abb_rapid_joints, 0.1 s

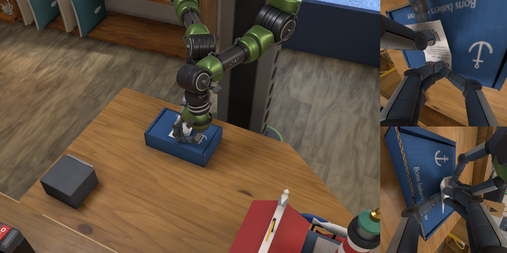R joints -39 -5 99 -6 -86 35, 479 6 94, 76 5 -64, 64 4 77, 0, tips 0 -10 145, 12 7 146, -12 7 146. L joints -21 14 79 -17 -89 -75, 550 25 78, 8 -42 -90, 16 90 -41, 0, tips 0 1 143, 12 -6 146, -12 -5 146. Torso joints 782. Base. Camera 1255 443 1014, -59 -33 -73, -46 89 -2
T_ROB_R: MoveAbsJ [-38.6,-4.8,98.7,-5.7,-85.6,34.7], vmax, fine, tool0;
T_ROB_R: g_MoveTo 0.0;
T_ROB_R: Set_thumb [0.0,-9.7,145.2];
T_ROB_R: Set_index [11.5,7.2,146.5];
T_ROB_R: Set_middle [-11.5,6.6,146.0];
T_ROB_L: MoveAbsJ [-20.6,13.8,79.1,-17.2,-88.9,-74.9], vmax, fine, tool0;
T_ROB_L: g_MoveTo 0.0;
T_ROB_L: Set_thumb [0.0,1.3,143.0];
T_ROB_L: Set_index [11.5,-6.2,145.8];
T_ROB_L: Set_middle [-11.5,-4.8,146.2];
Set_torso [781.6];
Set_base [0.0,0.0,0.0];

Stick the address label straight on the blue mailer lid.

T_ROB_R: MoveAbsJ [-38.9,-5.3,99.4,-5.8,-85.9,34.9], vmax, fine, tool0;
T_ROB_R: g_MoveTo 9.4;
T_ROB_R: Set_thumb [0.0,-15.7,144.2];
T_ROB_R: Set_index [11.5,14.2,146.5];
T_ROB_R: Set_middle [-11.5,13.6,146.1];
T_ROB_L: MoveAbsJ [-20.6,13.8,78.2,-17.5,-88.3,-74.7], vmax, fine, tool0;
T_ROB_L: Set_thumb [0.0,-3.3,141.3];
T_ROB_L: Set_index [11.5,1.9,143.3];
T_ROB_L: Set_middle [-11.5,2.8,143.5];
Set_base [0.0,0.1,0.0];
